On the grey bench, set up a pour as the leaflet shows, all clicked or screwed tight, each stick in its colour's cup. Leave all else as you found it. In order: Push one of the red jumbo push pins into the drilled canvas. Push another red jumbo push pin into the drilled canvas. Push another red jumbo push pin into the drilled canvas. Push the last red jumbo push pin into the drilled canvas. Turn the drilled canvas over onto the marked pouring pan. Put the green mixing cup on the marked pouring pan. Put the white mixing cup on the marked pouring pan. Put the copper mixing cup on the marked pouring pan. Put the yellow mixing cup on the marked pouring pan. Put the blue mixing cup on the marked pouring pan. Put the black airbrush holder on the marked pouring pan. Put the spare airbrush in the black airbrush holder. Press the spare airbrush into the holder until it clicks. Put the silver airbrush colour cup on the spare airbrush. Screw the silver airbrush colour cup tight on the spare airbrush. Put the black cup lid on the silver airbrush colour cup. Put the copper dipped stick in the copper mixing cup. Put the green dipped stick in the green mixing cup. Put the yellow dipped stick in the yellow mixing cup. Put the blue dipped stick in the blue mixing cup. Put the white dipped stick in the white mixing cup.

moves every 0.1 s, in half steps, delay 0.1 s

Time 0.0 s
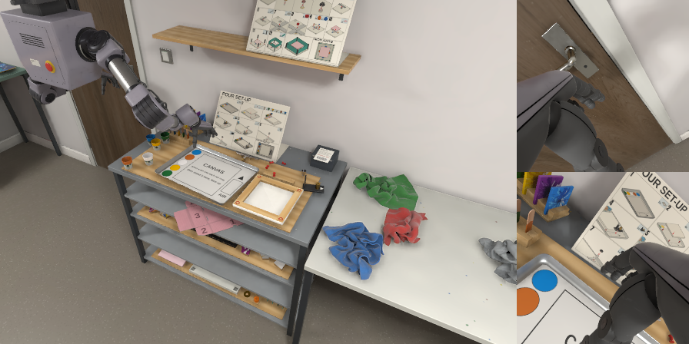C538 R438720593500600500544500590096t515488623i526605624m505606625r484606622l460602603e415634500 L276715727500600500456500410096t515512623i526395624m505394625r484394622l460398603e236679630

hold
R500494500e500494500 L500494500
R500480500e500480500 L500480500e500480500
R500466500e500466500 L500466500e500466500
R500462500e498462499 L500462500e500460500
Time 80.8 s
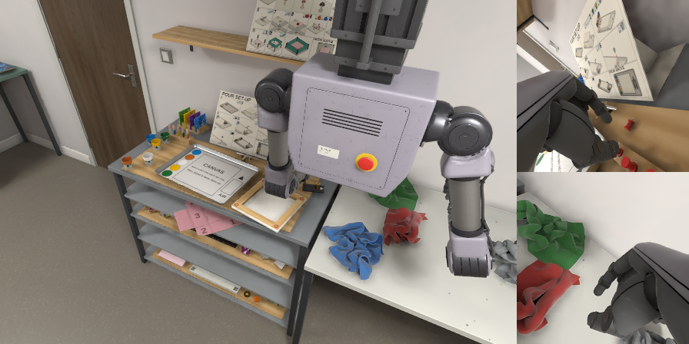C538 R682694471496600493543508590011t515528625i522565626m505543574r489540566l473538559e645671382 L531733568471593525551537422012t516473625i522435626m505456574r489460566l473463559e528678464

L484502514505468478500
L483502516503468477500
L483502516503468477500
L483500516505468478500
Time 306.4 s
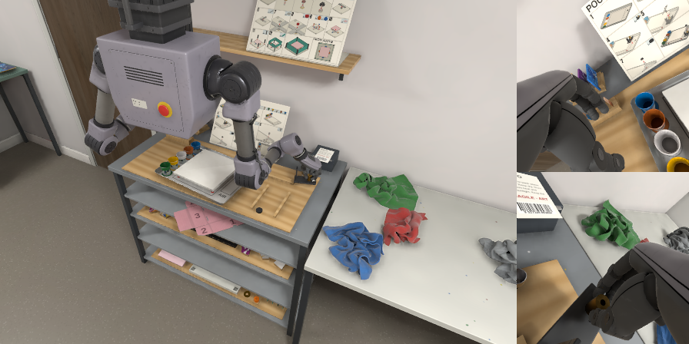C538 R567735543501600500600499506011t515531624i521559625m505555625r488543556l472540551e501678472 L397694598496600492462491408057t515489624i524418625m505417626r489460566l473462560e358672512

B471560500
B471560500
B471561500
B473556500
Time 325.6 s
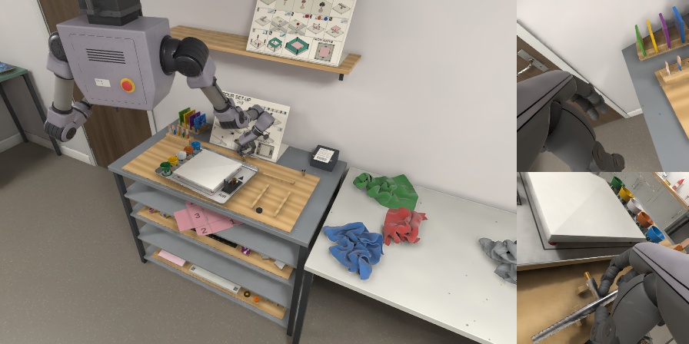C538 R492749605499600500401499485006t515530608i522559610m505544565r488541558l473538553e480666552 L332694626498600491481491402057t515489624i524418625m505417626r489460566l473462560e309672533

R500454500t501505498i499494497r500501499l500501499
R501460498t502506497r500501499l500501499
R501474498t502508497i500492496r500501499
Ri500492495r500501499l500501499
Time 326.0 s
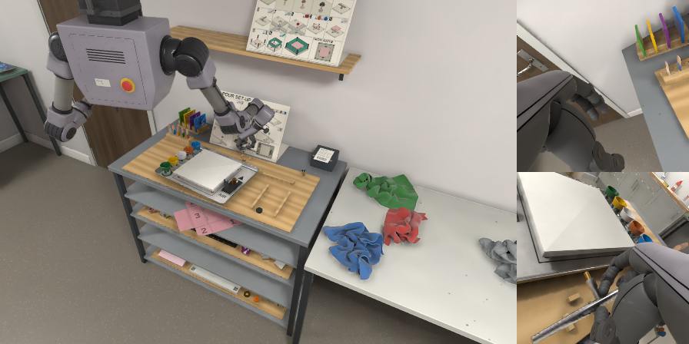C538 R492740605499600500401499485007t515530608i522559610m505545563r488542557l472540551e481668546 L332694626498600491481491402057t515489624i524418625m505417626r489460566l473462560e309672533

Rt502509496i499491494m500500499
Rt502510496i499490494
B499501500
B498509500
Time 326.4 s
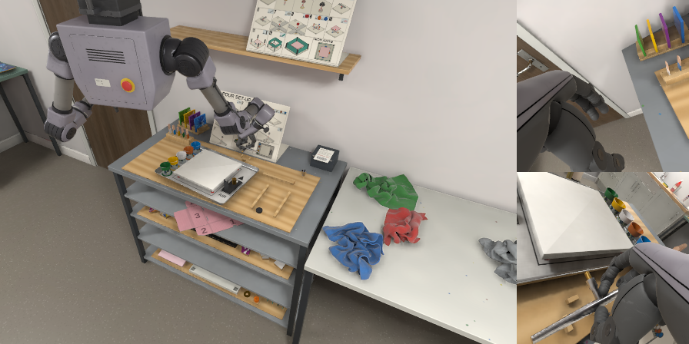C538 R492740605499600500401499485006t515531608i522559610m505545563r488543556l472540551e481668545 L332694626498600491481491402057t515489624i524418625m505417626r489460566l473462560e309672533

B495522500
R495500502 B491538500
B488550500
B486557500
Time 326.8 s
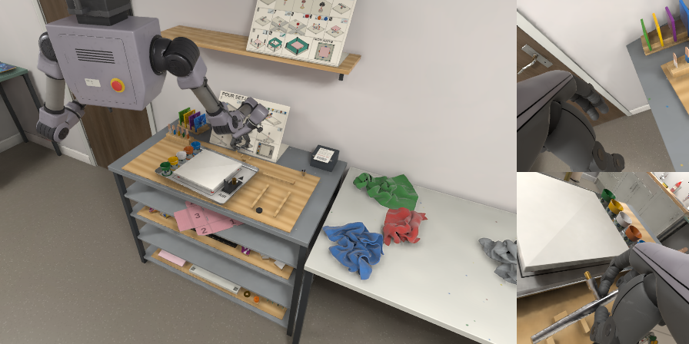C538 R479740604499600500401499485006t515531608i522559610m505545562r488543556l472540551e468668544 L318694626498600491481491402057t515489624i524418625m505417626r489460566l473462560e295672532

B487556500
B488550500
B491539499
B495523499
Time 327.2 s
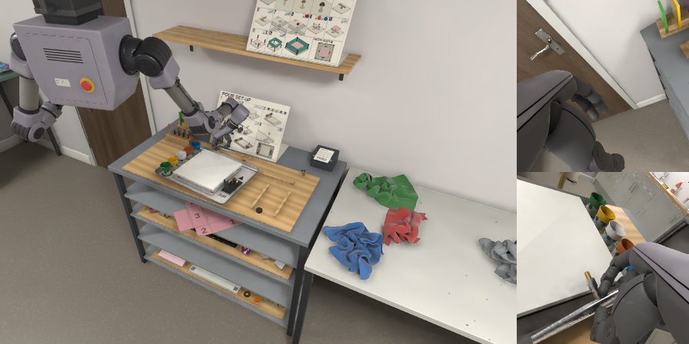C538 R458740603499600500401499485006t515531608i522559610m505545562r488543556l472540551e450668544 L298694625498600491481491402057t515489624i524418625m505417626r489460566l473462560e278672532

hold
hold
hold
hold
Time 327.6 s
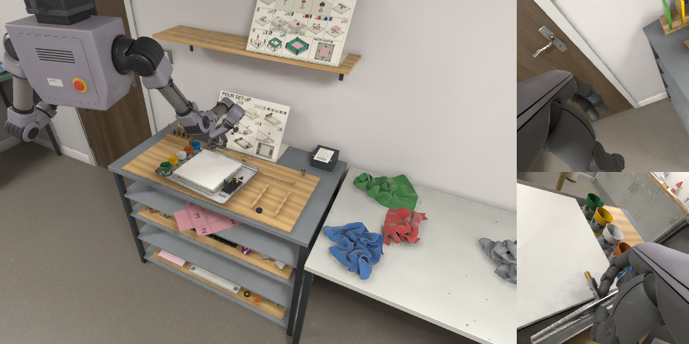C538 R455740603499600500401499486006t515531608i522559610m505545562r488543556l472540551e445668543 L295694625498600491481491402057t515489624i524418625m505417626r489460566l473462560e272672532

hold
hold
R502492492502506492500
R505482482505512482500
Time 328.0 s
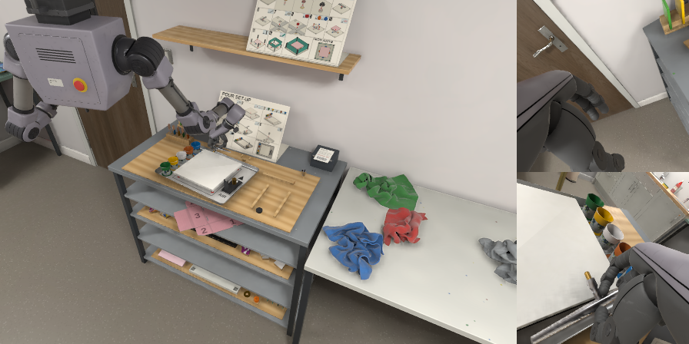C538 R455740603499600500401499486006t515531608i522559610m505545562r488543556l472540551e445668543 L295694625498600491481491402057t515489624i524418625m505417626r489460566l473462560e272672532

R507476470507518477500
R510472467509520473500
R512468463508522471500
R513468462508524471500
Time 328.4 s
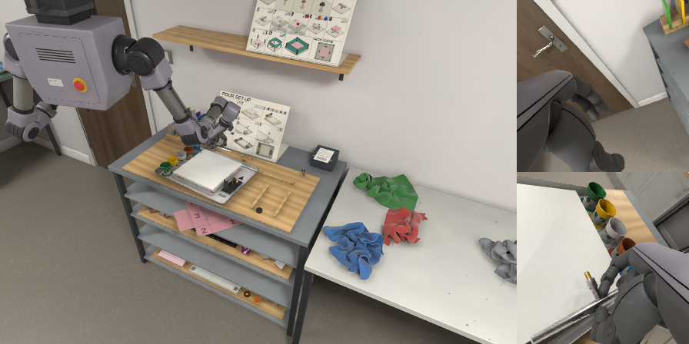C538 R458733597520598505402520501006t515531608i522559610m505545562r488543556l472540551e444673524 L295694625498600491481491402057t515489624i524418625m505417626r489460566l473462560e272672532

R512472463508524471500
R514476464509522469500
R512482463508522471500
R515486463509522469500
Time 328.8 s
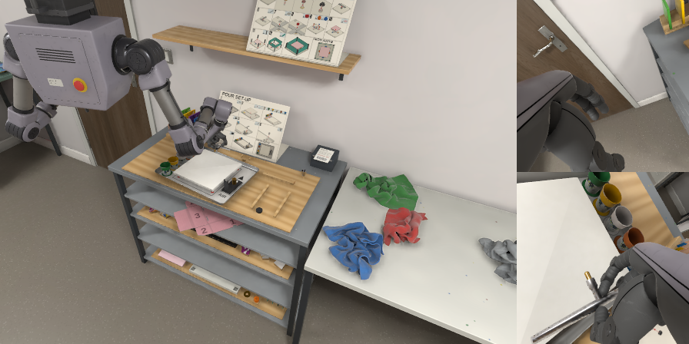C538 R462728589541591506410539519006t515531608i522559610m505545562r488543556l472540551e441674509 L295694625498600491481491402057t515489624i524418625m505417626r489460566l473462560e272672532

R514490464508522471500
R514494464509524469500
R514496464509524469500
R514498464509522469500
